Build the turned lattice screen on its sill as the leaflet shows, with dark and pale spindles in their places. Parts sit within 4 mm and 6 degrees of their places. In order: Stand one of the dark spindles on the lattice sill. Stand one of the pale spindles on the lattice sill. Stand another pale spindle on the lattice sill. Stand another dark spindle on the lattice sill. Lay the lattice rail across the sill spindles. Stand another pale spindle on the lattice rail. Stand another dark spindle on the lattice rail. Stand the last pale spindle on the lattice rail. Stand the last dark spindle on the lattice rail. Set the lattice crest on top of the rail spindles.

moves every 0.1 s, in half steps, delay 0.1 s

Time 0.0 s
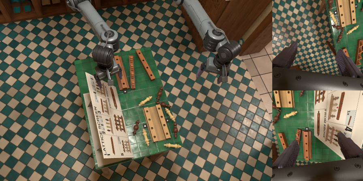C567 R491771376512599493411507455094e452725458 L607760379494599490402496520094e573715466

hold
R497500501497498501500 L499498502498502499500
R491498505495496502500 L497496507495506496500
R474498514485486504500 L493490519488518488500
R452496522472474509500 L490480535477532478500
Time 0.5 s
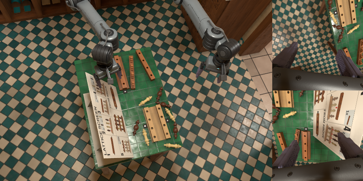C567 R488771377511599487414503450094e449726462 L606758381498599485404502527094e572717470

R431494534460462515500 L485474552470544471500
R420490540452454518500 L479468561467552463500
R413488541448452522500e479484675 L478462562465556455500
R410486542445454528500 L480460563464556453500
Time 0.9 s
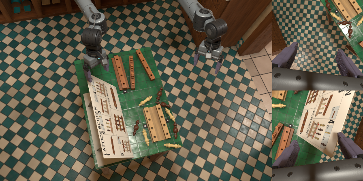C567 R471769385507590457436471429094e440726492 L602751393514590459425537556094e564727497

R410484542446456530500 L478460562468552450500
R415484542449460529500 L478460562469546448500e482492648
R435488536458466525500 L483468552474540455500e499482632
R455498526469476519500 L485480537480528467500e511480600
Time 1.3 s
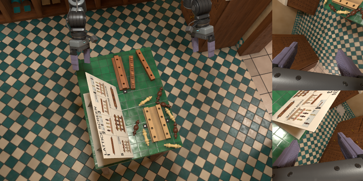C567 R453765395507570429469434432094e425714520 L598743407525571434467570563094e559726527

R475510511482488511500 L493496521488516479500
R489522506 L498518510495506491500
R497518501497500501500 L498518499499502497500
L500510500
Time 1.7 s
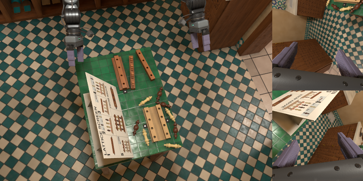C567 R450768396508564423476427436094e421711523 L596744409526564428480577561094e560723536

R500502500
hold
hold
B500500497
B501501490
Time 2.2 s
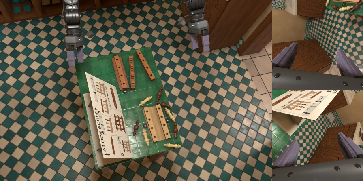C567 R450769396507564423476427436094e421711523 L597745410526565428480576561094e560723536

B502502481
B502503471
B502504462
B503505454
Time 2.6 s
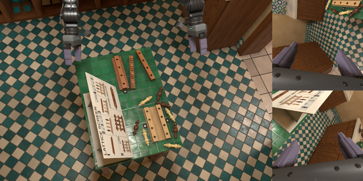C567 R444769400502564423472427438094e424711529 L591745402521564427484576562094e564723530

B504506446
B505506439
B505507434
B505507429
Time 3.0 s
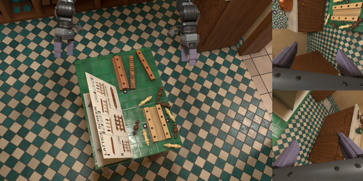C567 R430769410489564424461427444094e434711541 L575745387508565424495576564094e571723516

B506508425
B506508423
B506508422
B506508421
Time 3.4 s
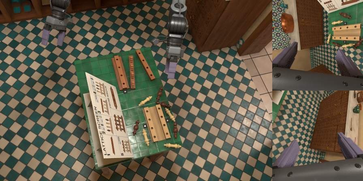C567 R414769426471564429449427455094e448711553 L550745370490565424510576564094e576723496

B506508423
B506508426
B506507429
B505506433
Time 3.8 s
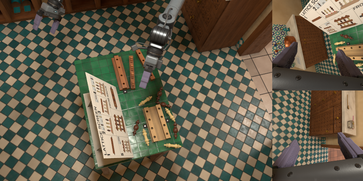C567 R402769447455564437440427468094e465711561 L521745360472565429525576560094e577723477

B504506439
B504506446
B504505454
B503504462
